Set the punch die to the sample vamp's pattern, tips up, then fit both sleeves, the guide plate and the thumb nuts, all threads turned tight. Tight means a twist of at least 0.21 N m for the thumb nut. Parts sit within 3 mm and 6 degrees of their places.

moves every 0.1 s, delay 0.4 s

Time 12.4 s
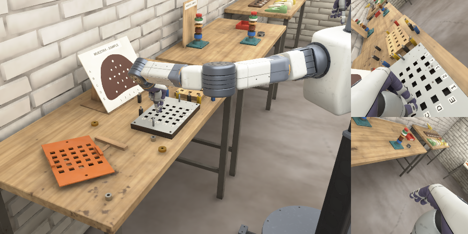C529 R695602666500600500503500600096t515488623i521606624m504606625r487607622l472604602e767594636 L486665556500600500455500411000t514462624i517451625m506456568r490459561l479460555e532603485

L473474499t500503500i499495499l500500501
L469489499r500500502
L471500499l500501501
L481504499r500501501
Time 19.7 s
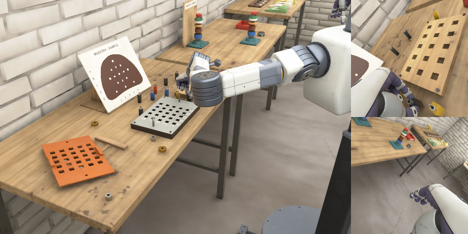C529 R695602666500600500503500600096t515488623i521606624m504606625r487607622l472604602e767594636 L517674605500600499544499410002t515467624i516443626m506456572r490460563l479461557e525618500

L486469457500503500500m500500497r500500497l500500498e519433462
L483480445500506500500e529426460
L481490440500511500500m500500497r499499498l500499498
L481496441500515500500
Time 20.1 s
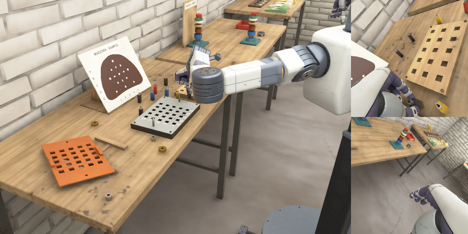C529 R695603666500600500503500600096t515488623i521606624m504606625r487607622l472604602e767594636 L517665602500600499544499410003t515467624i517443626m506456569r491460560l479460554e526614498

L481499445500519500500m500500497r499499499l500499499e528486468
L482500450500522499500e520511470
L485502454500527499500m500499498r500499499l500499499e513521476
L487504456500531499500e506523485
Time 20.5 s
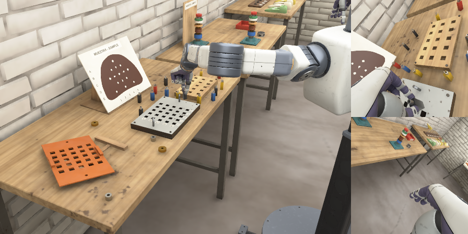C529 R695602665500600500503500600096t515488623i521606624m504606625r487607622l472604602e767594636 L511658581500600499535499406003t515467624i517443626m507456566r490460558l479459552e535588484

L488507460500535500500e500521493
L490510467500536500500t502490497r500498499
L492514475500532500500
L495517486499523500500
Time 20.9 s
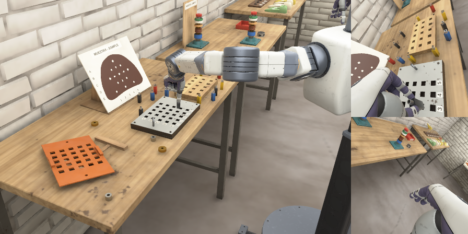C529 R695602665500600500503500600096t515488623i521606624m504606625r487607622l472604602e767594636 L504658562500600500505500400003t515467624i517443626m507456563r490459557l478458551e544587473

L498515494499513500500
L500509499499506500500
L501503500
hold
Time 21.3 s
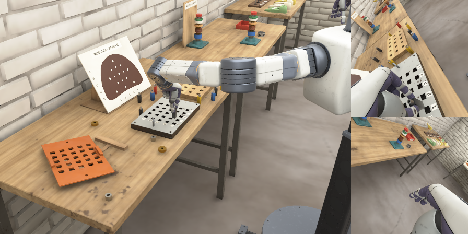C529 R695602666500600500503500600096t515488623i521606624m504606625r487607622l472604602e767594636 L500663550500600501463501407003t516467624i517443626m507455563r490457556l478458551e543594472

hold
L500501500501498500500
L500501501503496500500
L500502501503496500500
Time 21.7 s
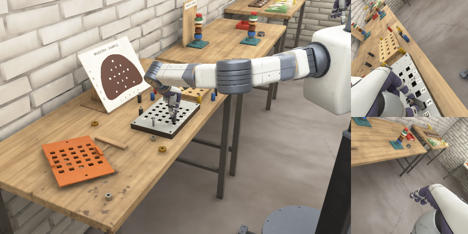C529 R695602666500600500503500600096t515488623i521606624m504606625r487607622l472604602e767594636 L500666549500600500455500411003t516467624i517443626m507455563r490457556l478458551e541596474

L501502501
L501504500
L500505500
L500506500
L500506500
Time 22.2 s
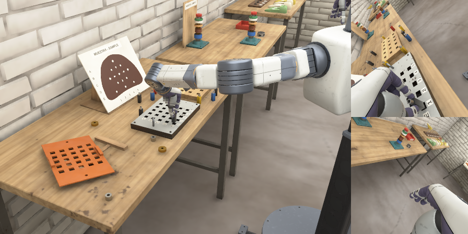C529 R695602666500600500503500600096t515488623i521606624m504606625r487607622l472604602e767594636 L500666549500600502459502409003t516467624i517443626m507455563r490457556l478458551e542596473

L500507500
L500508500
L500509500
L500508500
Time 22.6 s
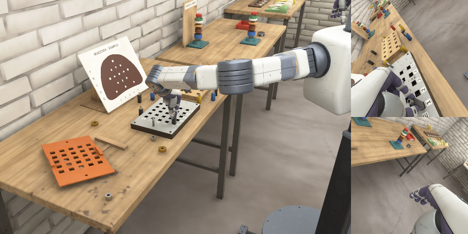C529 R695602666500600500503500600096t515488623i521606624m504606625r487607622l472604602e767594636 L500668550500600503459502409003t516467624i517443626m507455563r490457556l478458551e542596473

L500505500
hold
hold
hold
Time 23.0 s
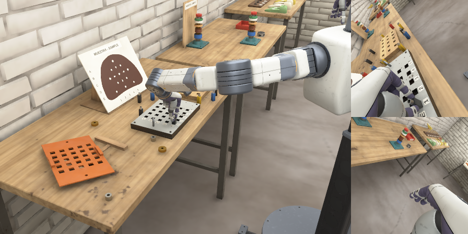C529 R695602666500600500503500600096t515488623i521606624m504606625r487607622l472604602e767594636 L500671549500600503459502409003t516467624i517443626m507455563r490457556l478458551e541597474

Lt501493498i500507498
L500500500t500498499i500502499
Lt500501500i500499500
Lt500503500i500497500
Lt500505500i500495500
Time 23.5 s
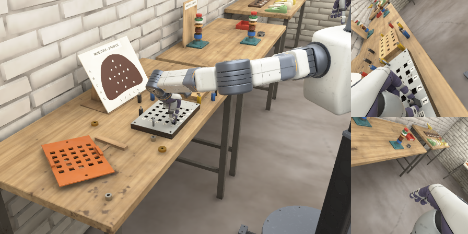C529 R695602666500600500503500600096t515488623i521606624m504606625r487607622l472604602e767594636 L500672550500600503459503409003t516467624i516443626m507455563r490457556l478458551e541597474

Lt500508500i499490499m500501505r500502504l501502503
Lt500504500i499493499m500501504l500501503
Lt500501500i499496500m500501508r500502507l500501504
L500493500m500500505r500500504l500501502
L500482500r500500502l501503504
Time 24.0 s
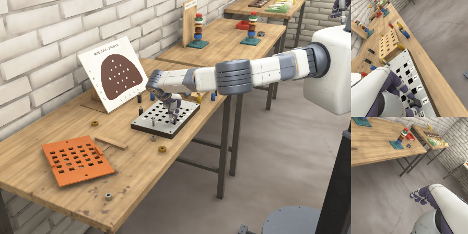C529 R695603666500600500503500600096t515488623i521606624m504606625r487607622l472604602e767594636 L500672550500600503459502409007t515470624i516440626m507455563r490457556l478458551e541597474

L497468502m500500502r500500502l501501504
L494458504m500500502r500500502
L481460513499498500500l500500502
L463473525499496500500m500500502r500500502l500500501
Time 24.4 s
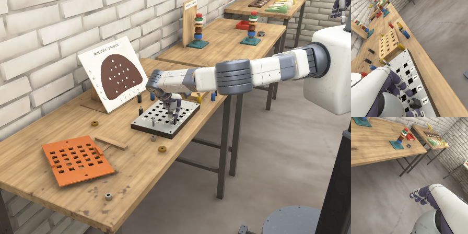C529 R695602666500600500503500600096t515488623i521606624m504606625r487607622l472604602e767594636 L500672550500600503459502409014t515474624i515433626m507457570r490459562l478459555e541597474

L450489535499495499500
L445498538499494499500r500501501
L448504536499494500500m499500501r500501501
L455509531499494501500
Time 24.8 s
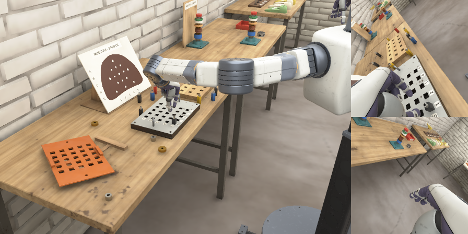C529 R695602665500600500503500600096t515488623i521606624m504606625r487607622l472604602e767594636 L497658551500600503460502409014t515474624i515433626m507457572r490459564l479461559e541596474

L464515525499495501500
L473521518
L482525511499498501500
L490523506
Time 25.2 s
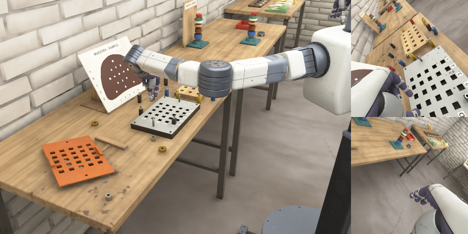C529 R694602666500600500503500600096t515488623i521606624m504606625r487607622l472604602e767594636 L478655565501600501467502406014t515474624i515433626m507457574r490460566l479461559e529606491

L496517502
hold
hold
hold
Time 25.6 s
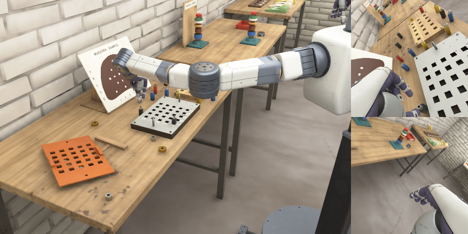C529 R695603666500600500503500600096t515488623i521606624m504606625r487607622l472604602e767594636 L466662572501600500471501404013t515474624i515433626m506457574r490460566l479461559e523613506

hold
L500508500500501500500
L501515500500502500500
L501519500
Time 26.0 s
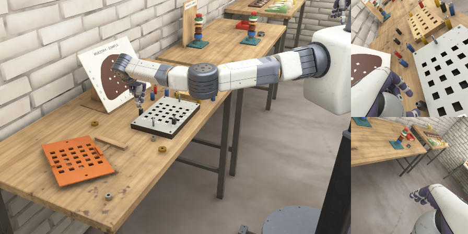C529 R695602666500600500503500600096t515488623i521606624m504606625r487607622l472604602e767594636 L465666573500600500472500404013t515474624i515433626m506457574r490460566l479461559e523615507

L500516500
L500511500
L500507500
hold
hold
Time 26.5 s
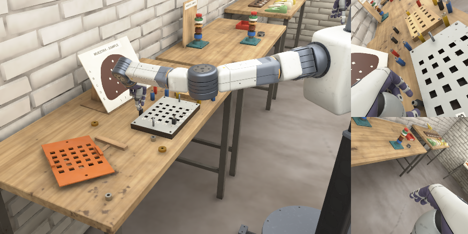C529 R695602666500600500503500600096t515488623i521606624m504606625r487607622l472604602e767594636 L466671573500600500470500405013t515474624i515433626m506457574r490460566l479461559e523616508

hold
Lt499496500i500506500
hold
L500500500t500496500i501507499
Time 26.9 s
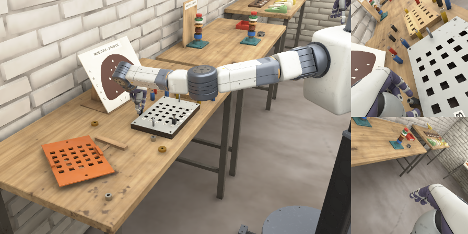C529 R695602666500600500503500600096t515488623i521606624m504606625r487607622l472604602e767594636 L466674573500600500470500405013t515474624i515433626m506457574r490460566l479461559e523617509

Lt500496500i500507499
Li500506500
Lt500496500i500504500
Lt500498499i500502499
Lt501494498i501506497m500500498r500499498l500500498
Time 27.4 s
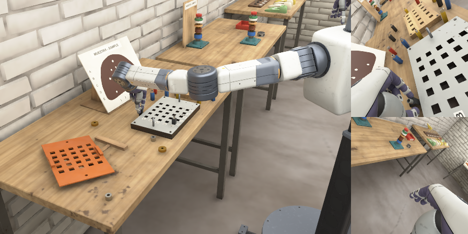C529 R695602666500600500503500600096t515488623i521606624m504606625r487607622l472604602e767594636 L466674573500600500470500405007t515470624i516439626m506457574r490460566l479461559e523617509

L500499500t501492497i501508496m501500497r500500497l501500497
L500488500i501507497
L502474500t501491498i501508498m500500497r500500497l501499497
L507459501500501500500m500500497r500500497
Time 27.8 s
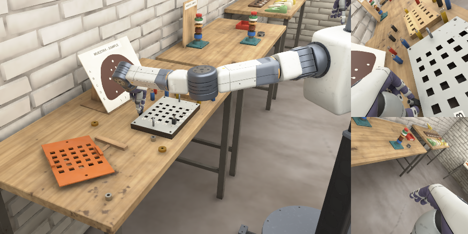C529 R695602666500600500503500600096t515488623i521606624m504606625r487607622l472604602e767594636 L466674573500600500470500405004t515468625i516442626m506457574r490460566l479461559e523617509

L515451501500503500500m500500497l500500498
L530451503500504500500m500500497r500500497l500500498
L546459504500505500500
L559474505500505500500m500500497r500499497l500499498
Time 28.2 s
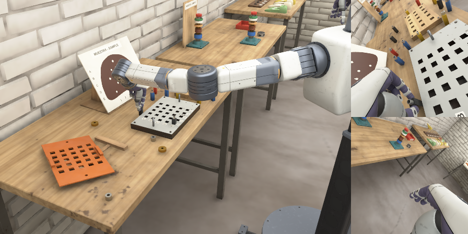C529 R695602666500600500503500600096t515488623i521606624m504606625r487607622l472604602e767594636 L466670573500600500470500405003t515467624i516443625m507456571r490460563l479461556e523616508

L566487506500506500500
L567499507500505499500m500500497r500499498l500499498e514486469
L564506507500505499500
L556515506500504499500
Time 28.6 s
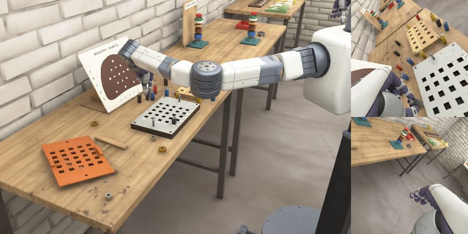C529 R695602666500600500503500600096t515488623i521606624m504606625r487607622l472604602e767594636 L476652574499600500465500406003t515467624i516443625m506456568r490460560l479460554e525610500

L546523504500504499500m500499498r499499499l500499499
L530530502
L516532502
L505528501501501499500r500498499
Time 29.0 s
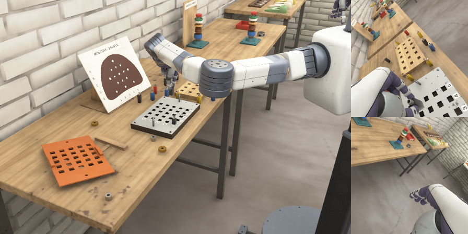C529 R695603666500600500503500600096t515488623i521606624m504606625r487607622l472604602e767594636 L501650576499600500459499409003t515467624i516443625m507456565r491459557l479459552e531604487

L501522500
L500513500
hold
hold
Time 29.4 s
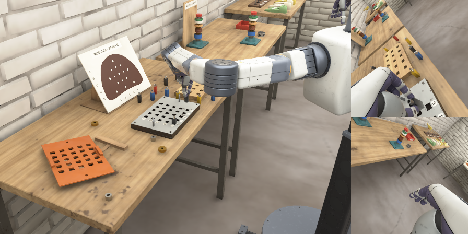C529 R695602666500600500503500600096t515488623i521606624m504606625r487607622l472604602e767594636 L514660578499600499456499410003t515467624i516443625m507455563r490458556l478458551e533602484

hold
L500501500500499500500
L501502501499498500500
L501504500
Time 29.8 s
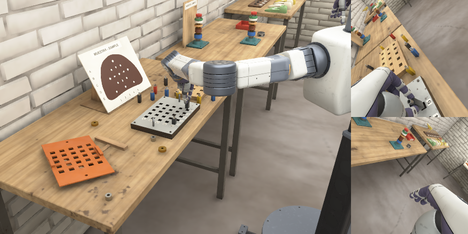C529 R695602666500600500503500600096t515488623i521606624m504606625r487607622l472604602e767594636 L515666578500600500455500411003t515467624i516443625m507455563r490457556l478458551e533602485

L501505501
L500506500
L500506500
L500507500
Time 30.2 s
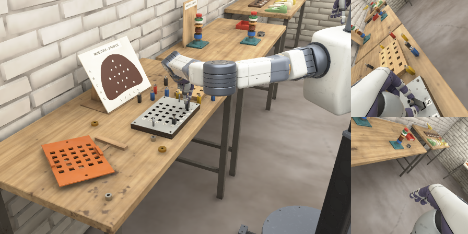C529 R695602666500600500503500600096t515488623i521606624m504606625r487607622l472604602e767594636 L515667578500600499457500410003t515467624i516443625m507455563r490457556l478458551e533602485

L500508500
L500508500
L500508500
hold
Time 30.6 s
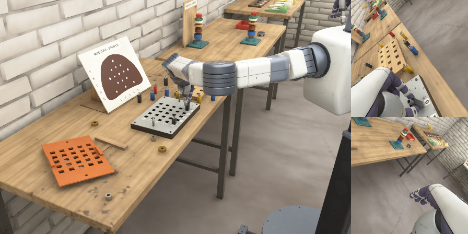C529 R695602666500600500503500600096t515488623i521606624m504606625r487607622l472604602e767594636 L515669578500600499457499410003t515467624i516443625m507455563r490457556l478458551e532602485

hold
hold
Lt500494499i501507498
Lt500498499i500502499
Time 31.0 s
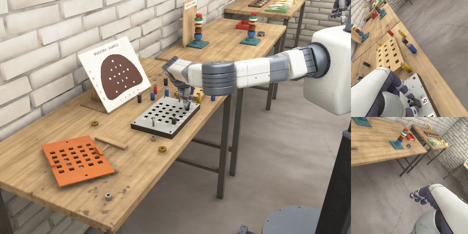C529 R695602666500600500503500600096t515488623i521606624m504606625r487607622l472604602e767594636 L515672578500600499457499410003t515467624i516443625m507455563r490457556l478458551e532603486

L500499500t500501500i500499500
Lt500503500i499497500
Lt500505500i499495500
Lt500507500i499491500m500501505r500502504l500502504
Lt500503500i499493500m500501504r500501503l500501503
